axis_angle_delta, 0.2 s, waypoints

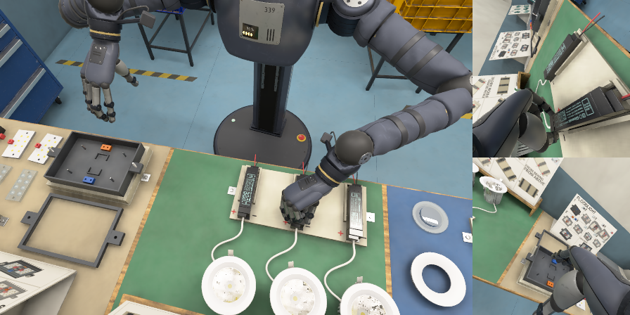R 474 -240 205, 0 0 -100, 100 0 0, 96, tips 15 -12 123, 21 106 124, 4 106 125, -13 107 122, -28 104 102. L 567 239 36, 44 20 -88, -42 91 -1, 14, tips 8 -25 124, 17 -64 125, 6 -45 62, -10 -43 56, -22 -42 51. Camera 805 194 698, -46 -20 -86, -34 94 -4

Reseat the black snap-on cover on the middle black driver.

right position: -0.2 0.1 0.0; rotation: -0.39 -0.92 0.09 0.1
left position: -0.5 0.3 -0.2; rotation: 0.18 0.13 0.97 2.7; gripper: 0.0; thumb: 2.0 -4.0 -1.8; index: 0.5 3.3 -1.5; middle: 0.0 0.0 0.0; ring: 0.0 0.0 0.0; little: 0.1 0.0 0.0
